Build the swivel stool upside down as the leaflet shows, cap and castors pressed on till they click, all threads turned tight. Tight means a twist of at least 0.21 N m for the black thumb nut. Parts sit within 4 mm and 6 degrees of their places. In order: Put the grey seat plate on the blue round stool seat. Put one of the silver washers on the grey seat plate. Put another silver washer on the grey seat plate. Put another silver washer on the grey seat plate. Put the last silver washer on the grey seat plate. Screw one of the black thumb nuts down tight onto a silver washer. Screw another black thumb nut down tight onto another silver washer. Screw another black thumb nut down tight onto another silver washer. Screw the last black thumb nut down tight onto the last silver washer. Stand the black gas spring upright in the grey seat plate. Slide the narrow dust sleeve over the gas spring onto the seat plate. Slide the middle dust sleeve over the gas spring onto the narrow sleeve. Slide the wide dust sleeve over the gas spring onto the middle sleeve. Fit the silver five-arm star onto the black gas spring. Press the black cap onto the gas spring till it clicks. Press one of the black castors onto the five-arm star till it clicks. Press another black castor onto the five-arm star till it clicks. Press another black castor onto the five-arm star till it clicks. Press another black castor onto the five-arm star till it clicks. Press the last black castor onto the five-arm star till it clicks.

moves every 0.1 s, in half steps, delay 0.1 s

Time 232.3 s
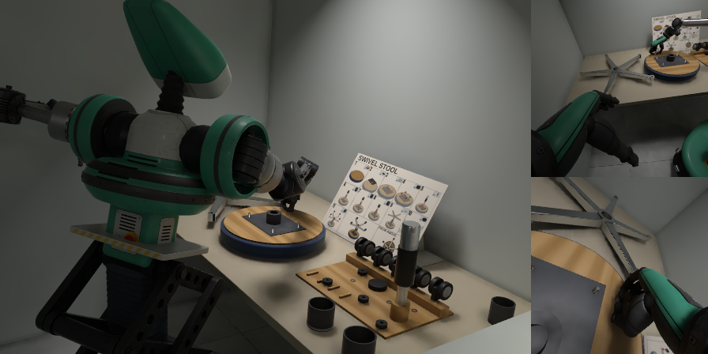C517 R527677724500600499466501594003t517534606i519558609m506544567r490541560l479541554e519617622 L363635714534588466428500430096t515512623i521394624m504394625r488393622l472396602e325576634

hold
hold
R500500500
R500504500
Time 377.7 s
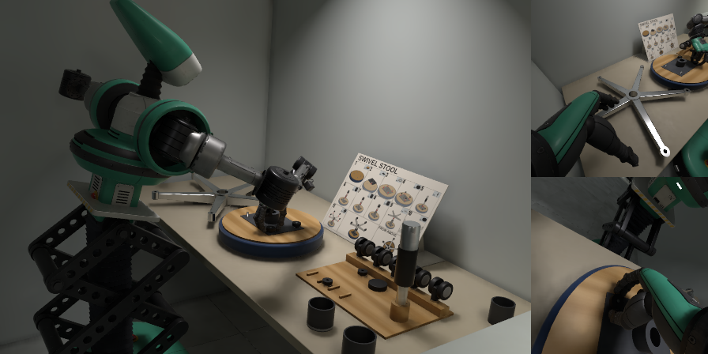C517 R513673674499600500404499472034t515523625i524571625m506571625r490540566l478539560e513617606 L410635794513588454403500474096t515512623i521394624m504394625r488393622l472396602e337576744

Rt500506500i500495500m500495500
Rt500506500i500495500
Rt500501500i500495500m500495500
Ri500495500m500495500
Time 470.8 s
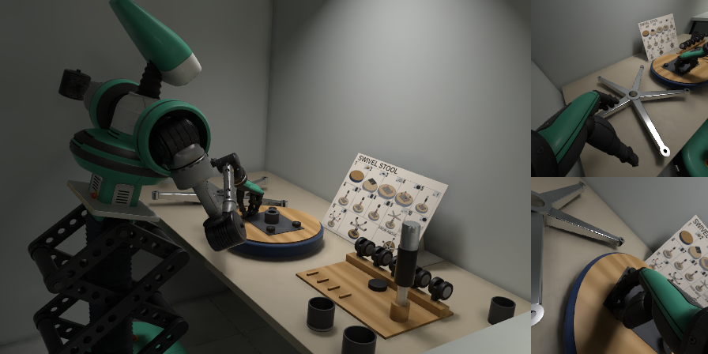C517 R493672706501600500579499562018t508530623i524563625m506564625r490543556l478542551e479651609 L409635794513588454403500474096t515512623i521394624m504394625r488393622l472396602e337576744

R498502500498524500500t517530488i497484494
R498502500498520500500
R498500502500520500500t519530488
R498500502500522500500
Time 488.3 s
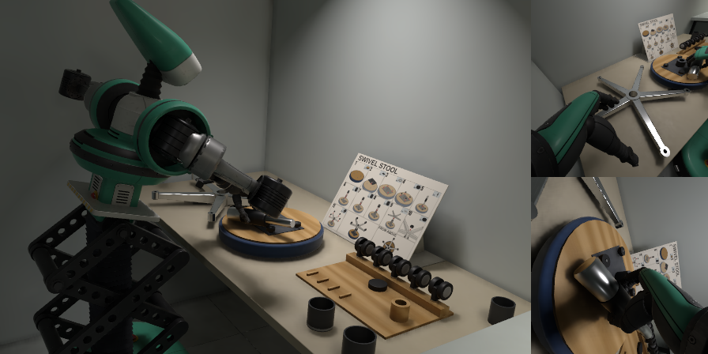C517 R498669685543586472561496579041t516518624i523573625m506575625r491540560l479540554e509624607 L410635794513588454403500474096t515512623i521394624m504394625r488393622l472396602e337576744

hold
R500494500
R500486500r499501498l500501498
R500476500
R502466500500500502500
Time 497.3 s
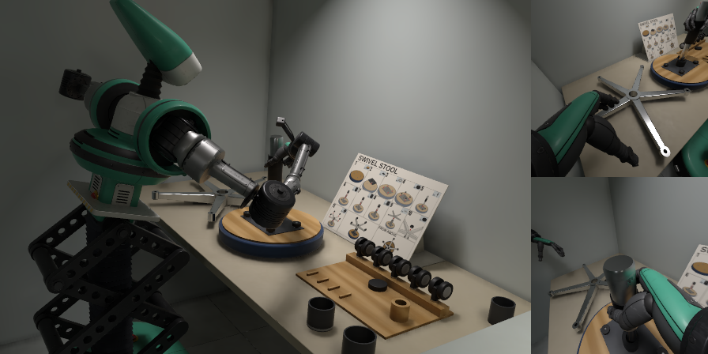C517 R510627698436570533534488593023t521527623i524561623m508569625r490544555l478542550e510620581 L410635795512588453403500474096t515512623i521394624m504394625r488393622l472396602e337576744

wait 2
R500492498
R500490498
hold
R498492500498500500500
R498492500496500502500
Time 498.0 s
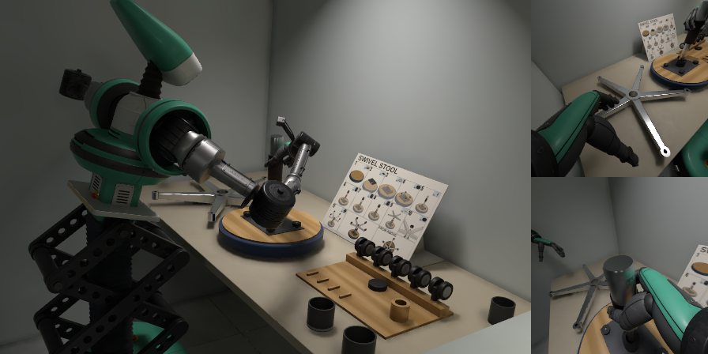C517 R510627698436570533534487593023t521527623i524562623m508569625r490544555l478542550e510620581 L410635795512588454403500474096t515512623i521394624m504394625r488393622l472396602e337576744

Rt494543479
R500494500498500502500
hold
hold
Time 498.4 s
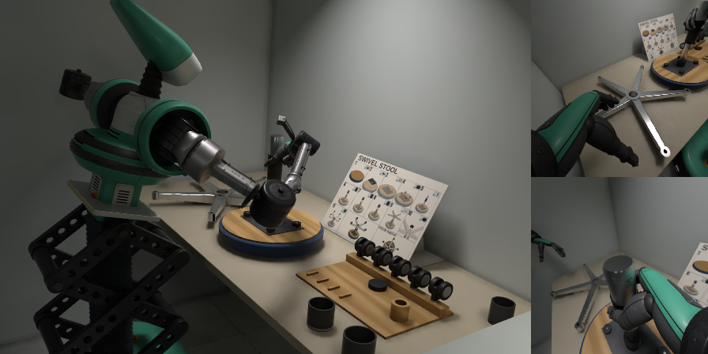C517 R510626698435569532534490593023t520527623i524561623m508569625r490544555l478542550e510620582 L410635795513588454403500474096t515512623i521394624m504394625r488393622l472396602e337576744

hold
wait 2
R498494496500500498500
R498496496
R500498498
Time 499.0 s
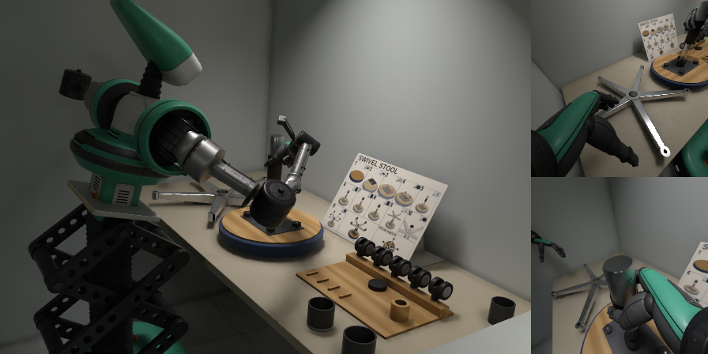C517 R510626698434569531534490593023t520527623i524561623m508569625r490544555l478542550e510620582 L410635795513588454403500474096t515512623i521394624m504394625r488393622l472396602e337576744

R500500500
R500500500
R500502498
R500504498
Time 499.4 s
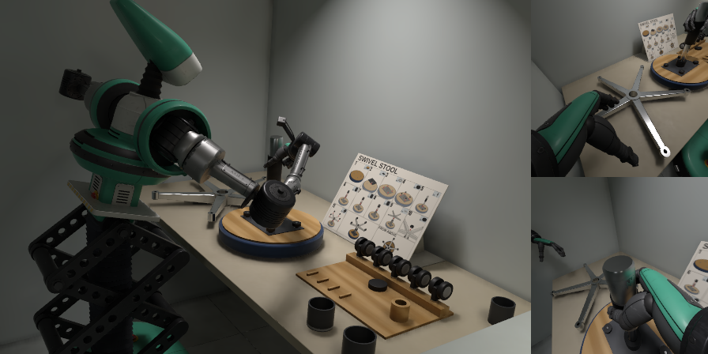C517 R510627699435569531534490593023t520527623i524561623m508569625r490544555l478542550e510620582 L410635795512588454403500474096t515512623i521394624m504394625r488393622l472396602e337576744

R500506498
R500506498m497474486
R500506498
R500504498
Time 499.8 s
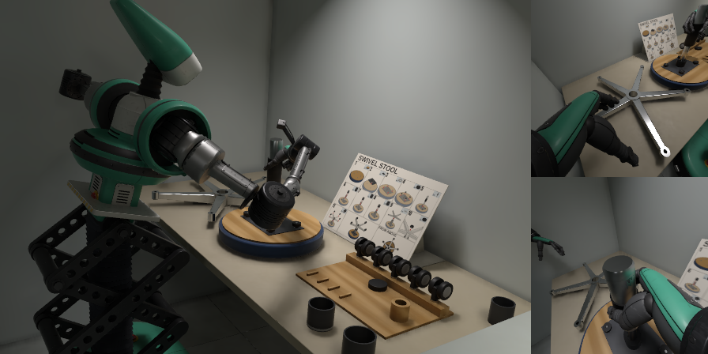C517 R510630698435569531534490593023t520527623i524561623m508569625r490544555l478542550e509621582 L410635795513588454403500474096t515512623i521394624m504394625r488393622l472396602e337576744

R500504498
R500504498
R500506498
R500506498
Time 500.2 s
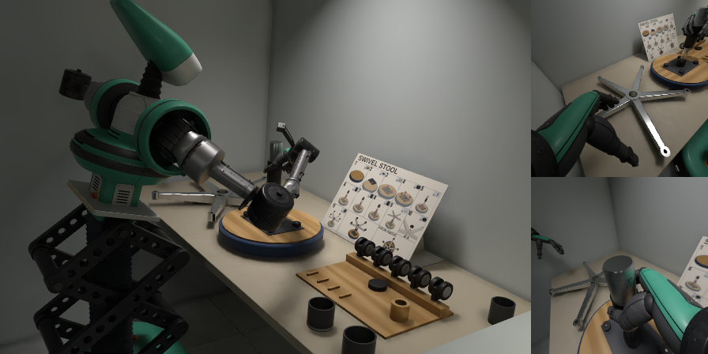C517 R510632698435569531534490593023t520527623i524561623m508569625r490544555l478542550e509622581 L410635795513588454403500474096t515512623i521394624m504394625r488393622l472396602e337576744

R500506498
R500504500
R500504500
R500504498
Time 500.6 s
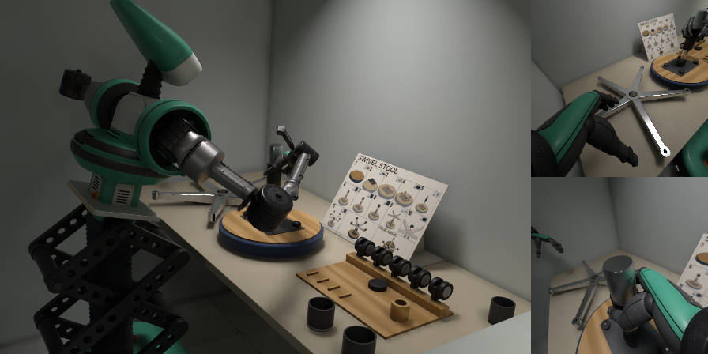C517 R510634698434569531534490593023t520527623i524561623m508569625r490544555l478542550e508623581 L410635795513588454403500474096t515512623i521394624m504394625r488393622l472396602e337576744

R500504498
R500502498
hold
hold
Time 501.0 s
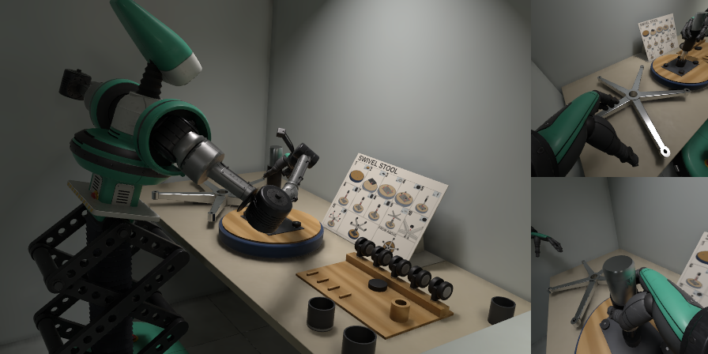C517 R510636698435569532534490593023t520527623i524561623m508569625r490544555l478542550e508623581 L410635794513588454403500474096t515512623i521394624m504394625r488393622l472396602e337576744

R500494500
hold
hold
R500494498
hold
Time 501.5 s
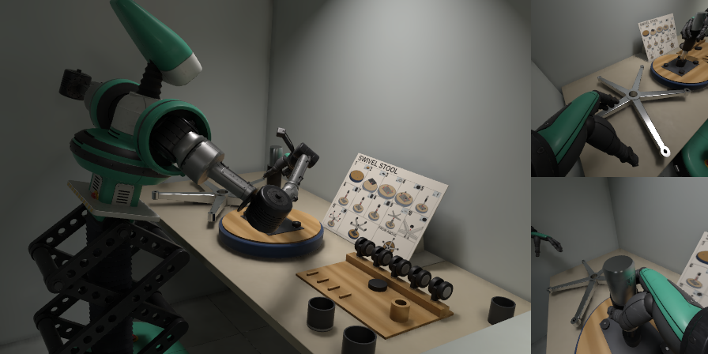C517 R510636698434569531534490593023t520527623i524561623m508569625r490544555l478542550e508623581 L410635794513588454403500474096t515512623i521394624m504394625r488393622l472396602e337576744

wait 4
R498500500500500500500t496523492i499493498m498486494
R498502498t501500500i500499500m500499500
R498504498t500499500i500501500m500501500
Rt499500500i500501500m500502500
Rt499500500i500502500m500502500
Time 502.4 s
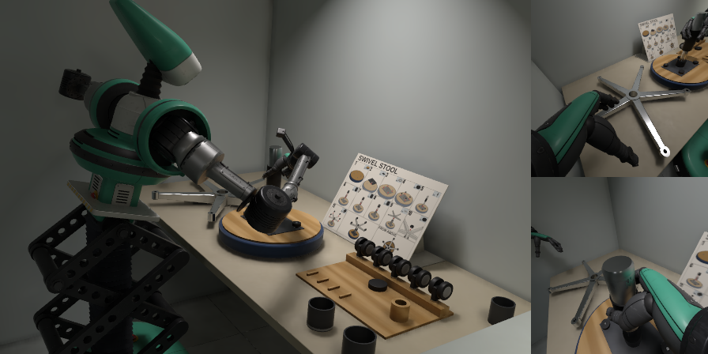C517 R510636698434569532534490593028t521524624i525563624m508570626r490544555l478542550e508623581 L410634794513588454403500474096t515512623i521394624m504394625r488393622l472396602e337576744

Rt499499500i500502500m500502500
Rt497493500i500511501m500507499r500498503l501498502
Rt494485500i499517501m499512499r500498506l500498505
Rt495482501i499520501m499515500r500499504l500499504
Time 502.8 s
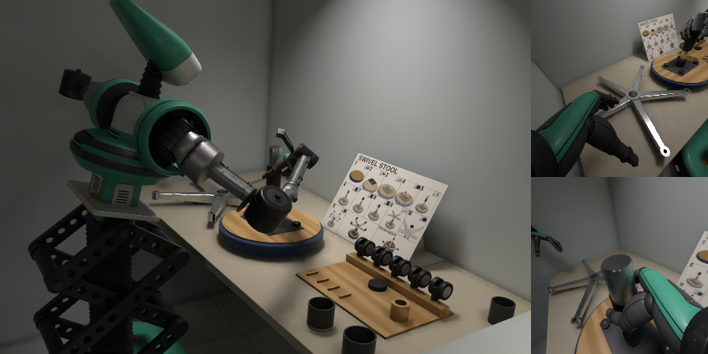C517 R510636698434569531534490593035t520521624i525568624m508574626r490543556l478541551e508623581 L410635794513588454403500474096t515512623i521394624m504394625r488393622l472396602e337576744

Rt497483500i499519500m499516500r500497504l500499506
Rt499488500i500515500m500513500r500498505
Rr500498505
Rm500503500r500500504l501500502
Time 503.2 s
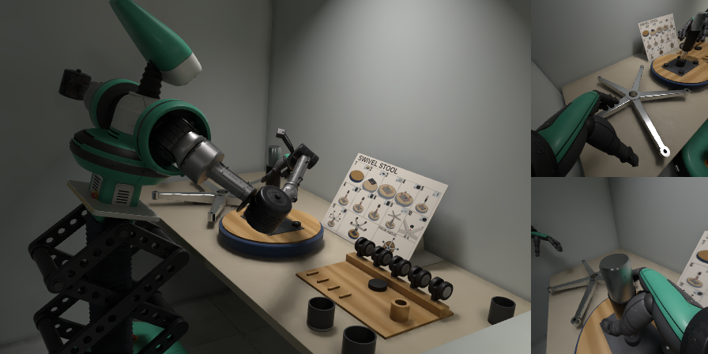C517 R510636698434569531534490593078t515500624i524593625m507593625r490539563l478539558e508623581 L410635794513588454403500474096t515512623i521394624m504394625r488393622l472396602e337576744

Rr500501504
Rr500502504
hold
Rr499501502
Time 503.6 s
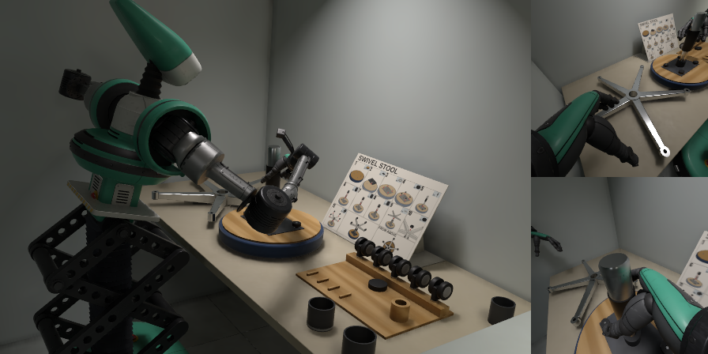C517 R510636698435569531534490593084t515497624i524596625m507596625r490540567l479539560e508623581 L410635794513588454403500474096t515512623i521394624m504394625r488393622l472396602e337576744

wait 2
Rr500501500
Rr501500500
R498498500
Rr500499500
hold
R502496498r499500499
R510492495
R518488491r500500499
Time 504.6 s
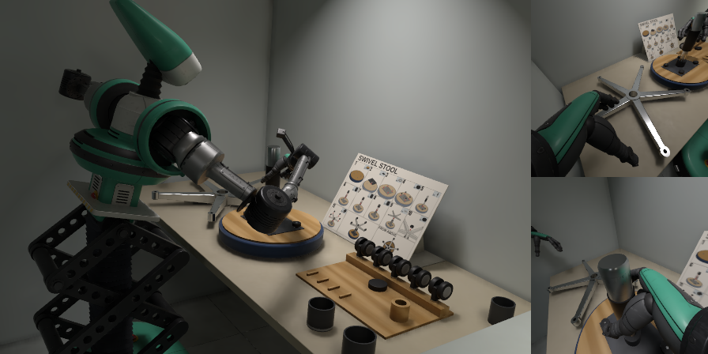C517 R510636698434569531534490593084t515497624i524596625m507596625r490540567l479539560e508623581 L410635794513588454403500474096t515512623i521394624m504394625r488393622l472396602e337576744

R521484489
R527482487
R531480484
R537476482
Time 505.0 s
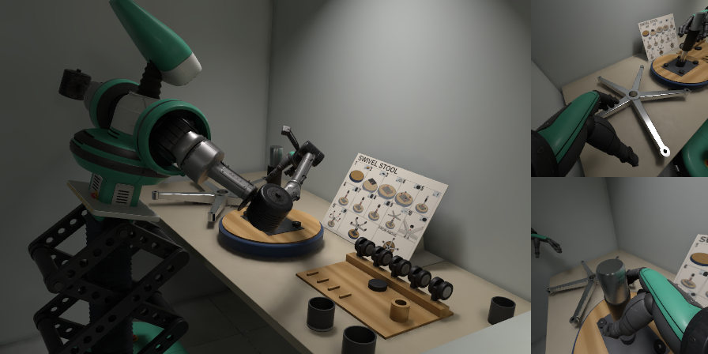C517 R514633696434569531534490593084t515497624i524596625m507596625r490540566l479539560e508622581 L409635794513588454403500474096t515512623i521394624m504394625r488393622l472396602e337576744

R545470478
R543470478
R533476482
R520486491
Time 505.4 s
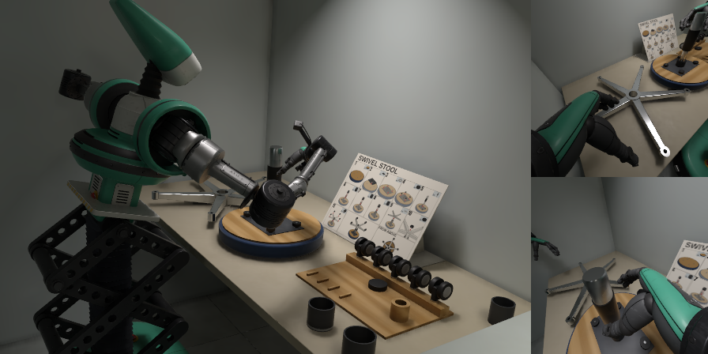C517 R522628692434569531534490593084t515497624i524596625m507596625r490540566l479539560e510619581 L410635794513588454403500474096t515512623i521394624m504394625r488393622l472396602e337576744

hold
hold
hold
R500498498
hold
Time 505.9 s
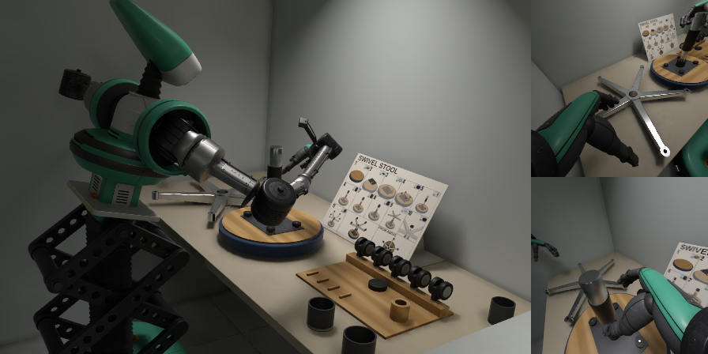C517 R525626691434569531534490593084t515497624i524596625m507596625r490540566l479539560e511618581 L410635794513588454403500474096t515512623i521394624m504394625r488393622l472396602e337576744

R500488500
R500474500
R498454500502500498500
R498438500
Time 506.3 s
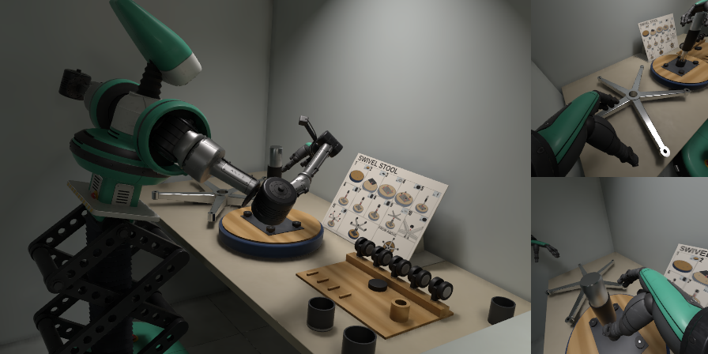C517 R526623691434569531534490593084t515497624i524596625m507596625r490540566l479539560e511618581 L410635794513588454403500474096t515512623i521394624m504394625r488393622l472396602e337576744

R500430498500500500500
R500434500
R500450500e512476507
R500468500
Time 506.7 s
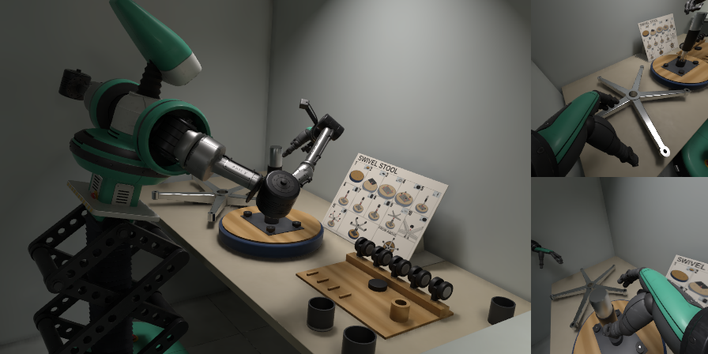C517 R526610691435569532535490593084t515497624i524596625m507596625r490540566l479539560e513613583 L410635794513588454403500474096t515512623i521394624m504394625r488393622l472396602e337576744

R500486498
hold
hold
hold
hold
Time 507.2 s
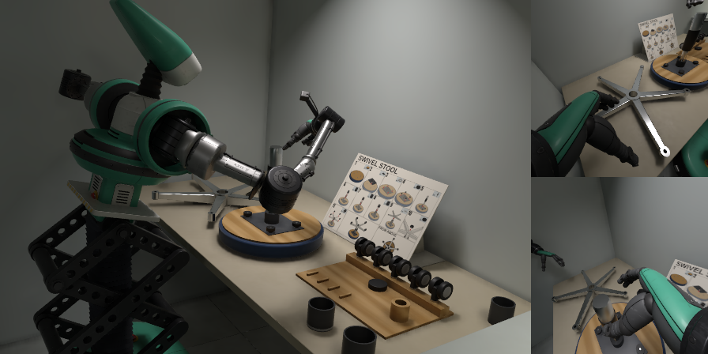C517 R526606691435569532535490593084t515497624i524596625m507596625r490540566l479539560e515611584 L410635794513588454403500474096t515512623i521394624m504394625r488393622l472396602e337576744

hold
R500500500
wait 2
B499497502
B498490507
B496479514
B494467521
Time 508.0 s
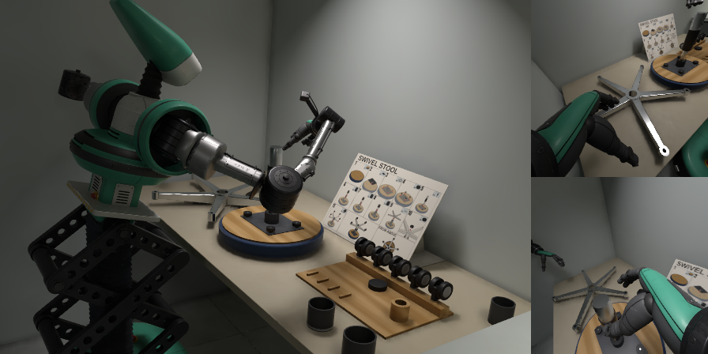C517 R525606691435569531534490594084t515497624i524596625m507596625r490540566l479539560e516611583 L409635793513587453404500474096t515512623i521394624m504394625r488393622l472396602e337576741

B493458527
B492451532
B491445535
B490442537
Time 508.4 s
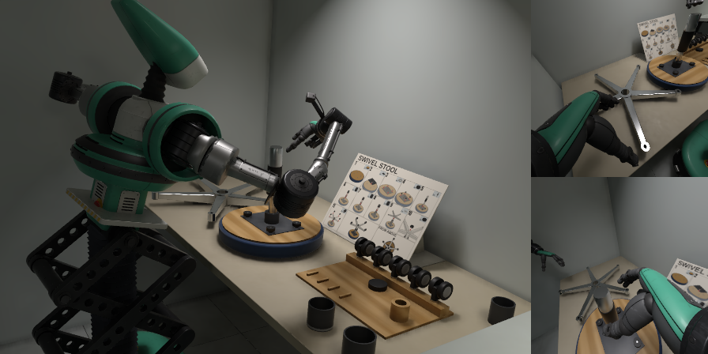C517 R528606684432569526527490596084t515497624i524596625m507596625r490540566l479539560e526611576 L403634778516588455406500466096t515512623i521394624m504394625r488393622l472396602e336576721

R502500498 B490442538
B491445536
B492449533
B493457528
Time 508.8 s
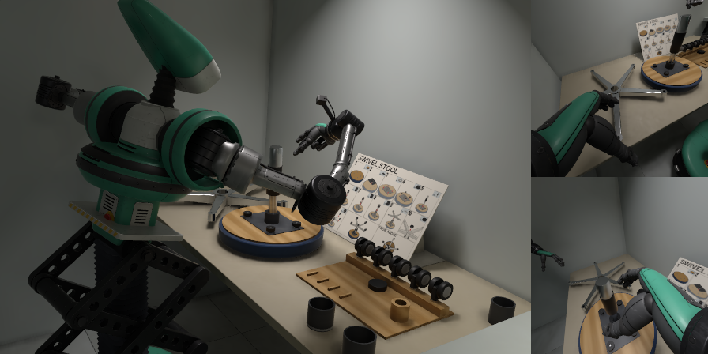C517 R531606675430569519516490598084t515497624i524596625m507596625r490540566l479539560e541611568 L398634754521588457410500456096t515512623i521394624m504394625r488393622l472396602e336576691

B494466523
B495476515
R496498504 B497487508
hold
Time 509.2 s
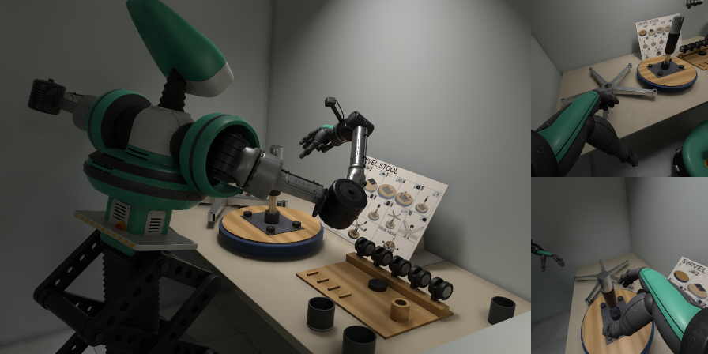C517 R535606670429569514509490599084t515497624i524596625m507596625r490540566l479539560e551611564 L396634740524588459413500450096t515512623i521394624m504394625r488393622l472396602e339576673

hold
hold
hold
hold
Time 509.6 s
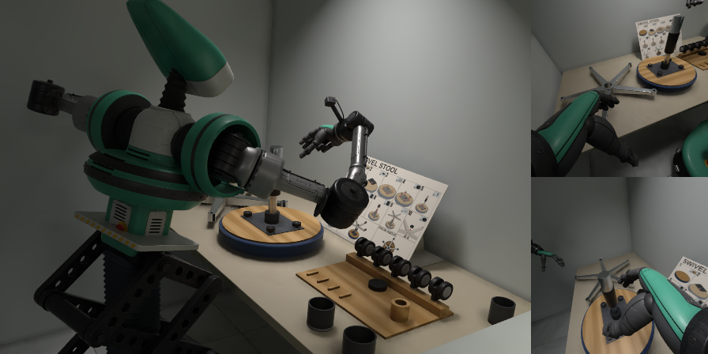C517 R534606670429569513509490599084t515497624i524596625m507596625r490540566l479539560e552611563 L395635740524588458413500450096t515512623i521394624m504394625r488393622l472396602e339576671

hold
hold
R516502495500506500500t500503500i500498500m500499500
R535504486498516500500t500506500i500494500m500495500
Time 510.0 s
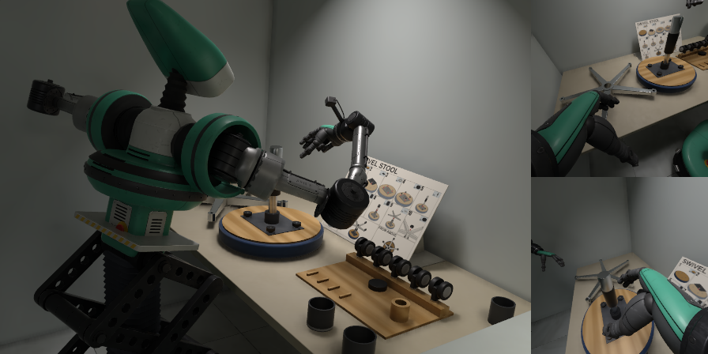C517 R534606670429569514509490599084t515497624i524596625m507596625r490540566l479539560e552611563 L395635739524588458413500450096t515512623i521394624m504394625r488393622l472396602e339576671

R563506473498528500500
R586508464498540502500t500502500i500499500m500499500
R606512457496548502500t500501500i500499500m500498500
R614514452496552502500
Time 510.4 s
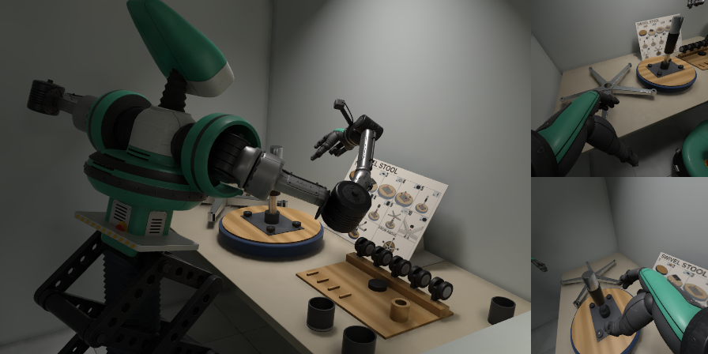C517 R547608665432569526528491596074t515503624i524591625m507592625r490540566l479539560e552610554 L395635739524588458413500450096t515512623i521394624m504394625r488393622l472396602e339576672

R615512446496554502500
R613510442496554502500e490466428
R611508440496554500500
R609506436496552500500
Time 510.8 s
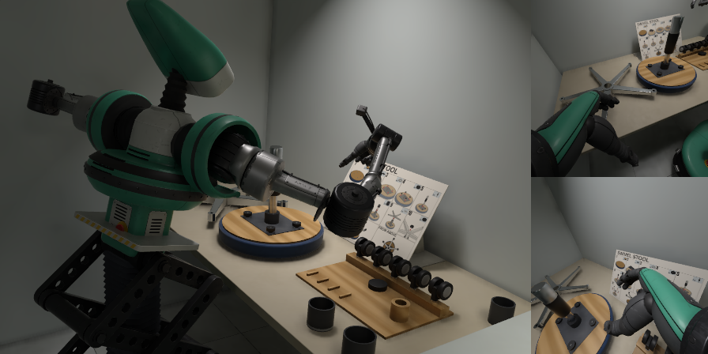C517 R572611656445569548562495578073t516503624i524590625m506591625r490540566l479539560e550605539 L395634739524588458413500450096t515512623i521394624m504394625r488393622l472396602e339576672

R607506432496548500500
R606502428496544500500
R604500425496542502500
R602500421498542502500
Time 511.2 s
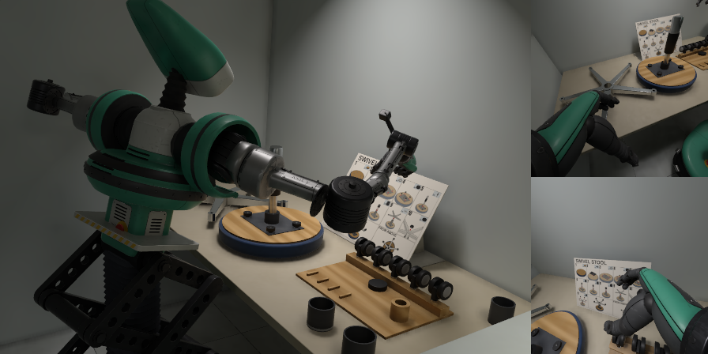C517 R596612642465570562586497552073t516503624i524590625m506591625r490540566l479539560e548599528 L395635739524588458413500450096t515512623i521394624m504394625r488393622l472396602e339576672

R598498419498542500500
R596496417496542500500
R594496415496542502500
R594500413496542502500
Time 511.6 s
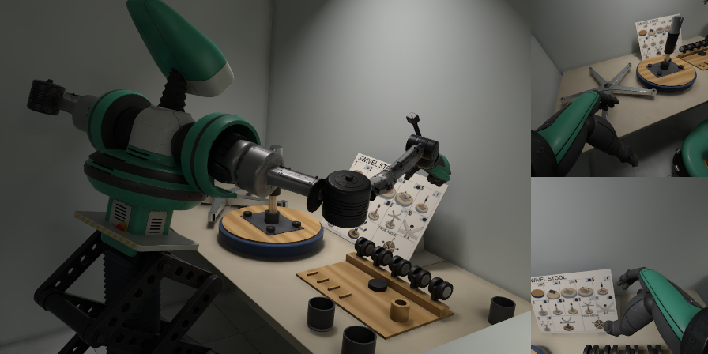C517 R618612625484571569597499524073t516503624i524590625m506591625r490540566l479539560e546594523 L395634739524588458413500450096t515512623i521394624m504394625r488393622l472396602e339576672

R592506413496544500500
R588518413496546500500
R582536414496548502500
R572556414496550502500
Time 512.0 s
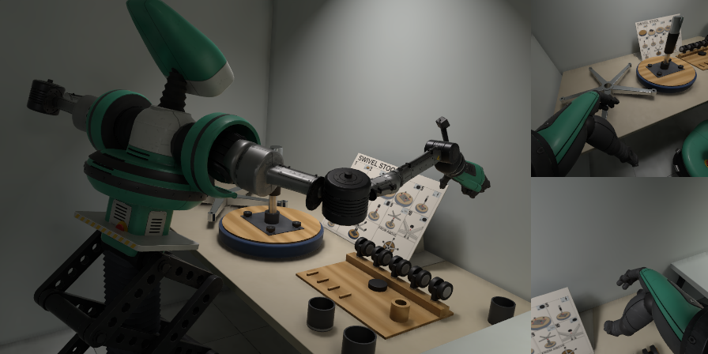C517 R638613607506572569600500492072t516503624i524590625m506591625r490540566l479539560e545593522 L395634739524588458413500450096t515512623i521394624m504394625r488393622l472396602e339576672

R558576421496542500500
R546594428498530500500e496508496
R529608436498522500500e498508496
R515616445498520500500
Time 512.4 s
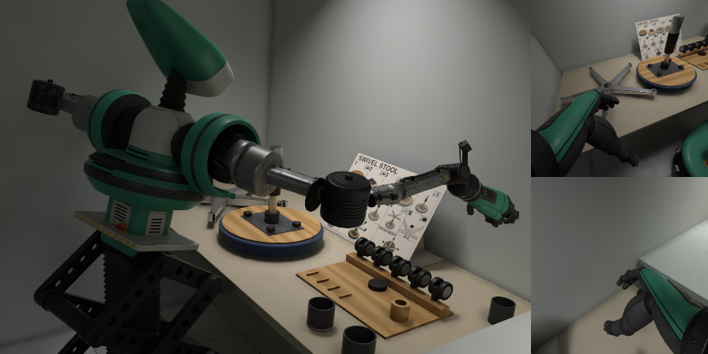C517 R652628590524574563593500464072t516503624i524590625m506591625r490540566l479539560e545594522 L395635739524588458413500450096t515512623i521394624m504394625r488393622l472396602e339576672

R504622454498520500500
R496624460498518502500
R494614464498516502500
R494598470498514500500
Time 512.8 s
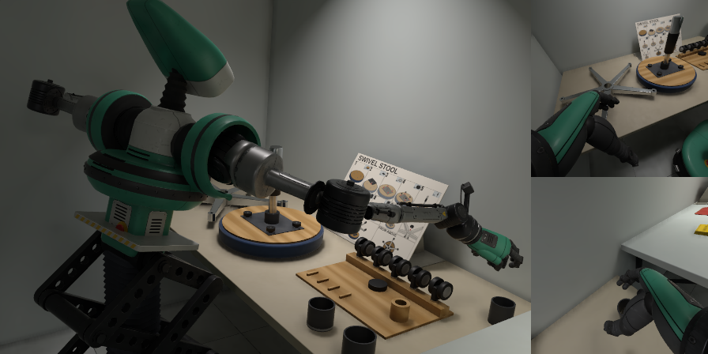C517 R654653579532575558587500451072t516503624i524590625m506591625r490540566l479539560e544599522 L395634739524588458413500450096t515512623i521394624m504394625r488393622l472396602e339576672

R497572478500512500500
R497546486500508500500
R498520492
hold
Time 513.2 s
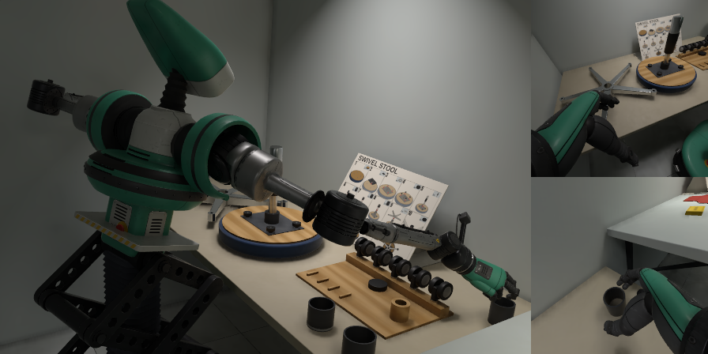C517 R653669574536575555583500445072t516503624i524590625m506591625r490540566l479539560e544605524 L395634739524588458413500450096t515512623i521394624m504394625r488393622l472396602e339576672

hold
R500500500
hold
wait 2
R510504501
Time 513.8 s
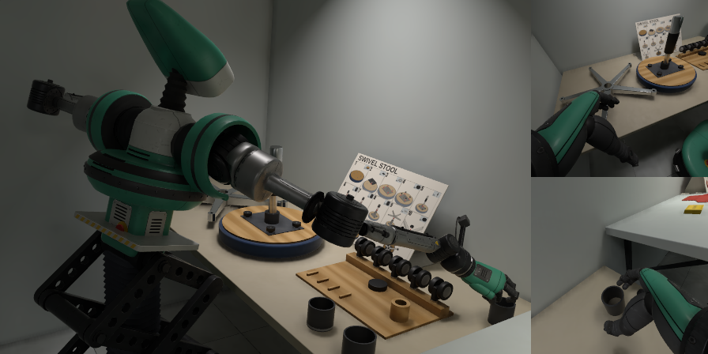C517 R653670574537575555583500444072t516503624i524590625m506591625r490540566l479539560e543606524 L395635739524588458413500450096t515512623i521394624m504394625r488393622l472396602e339576672

R522512501
R536524504
R546534504500502500500
R536540504
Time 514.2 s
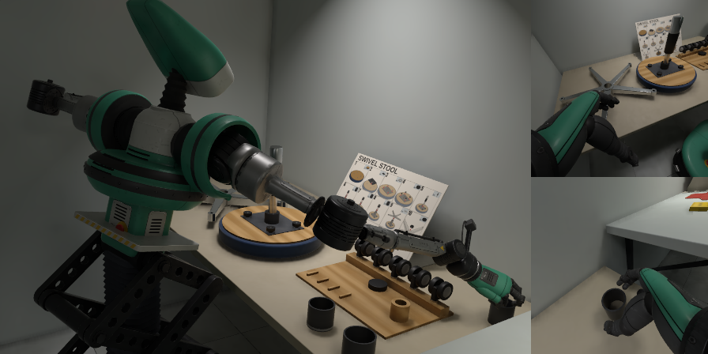C517 R658674575536575555583501445072t516503624i524590625m506591625r490540566l479539560e545610529 L395634739524588458413500450096t515512623i521394624m504394625r488393622l472396602e339576672

R520542501
R508536498
R502526498
R500516500
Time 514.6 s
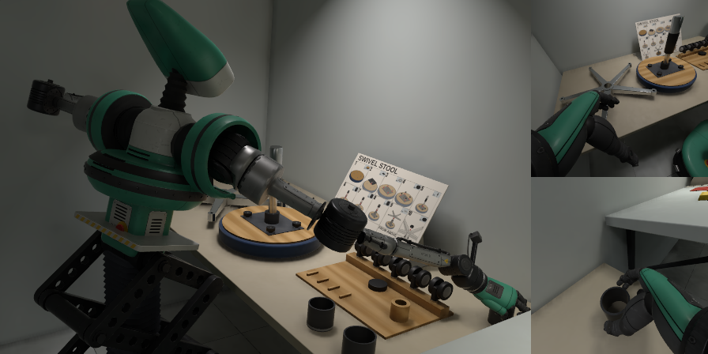C517 R662682575536575555583501444072t516503624i524590625m506591625r490540566l479539560e547616541 L395635739524588458413500450096t515512623i521394624m504394625r488393622l472396602e339576672

R502506500
hold
hold
hold
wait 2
